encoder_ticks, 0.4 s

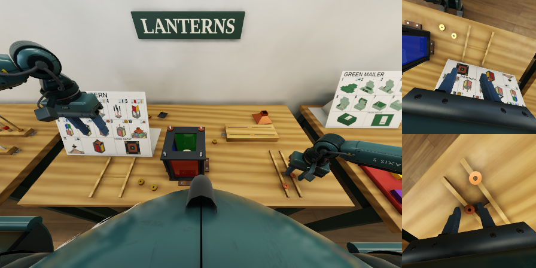R joints 81 77 -116 108 -104 59 -118, 354 -394 24, 0 0 -100, 44 90 0, 39. L joints 111 71 -106 112 -83 92 -140, 400 341 250, -2 1 -100, -1 100 1, 52. Torso joints 500. Base. Head 0 49. Camera 108 0 565, 66 0 -75, 0 -100 0
2974,2920,730,3276,865,2714,702,39,3306,2860,843,3327,1109,3095,461,52,500,0,0,2048,2049,2601

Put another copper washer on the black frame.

2974,2920,731,3275,869,2712,701,0,3306,2861,843,3326,1109,3095,461,52,500,0,0,2048,2049,2600
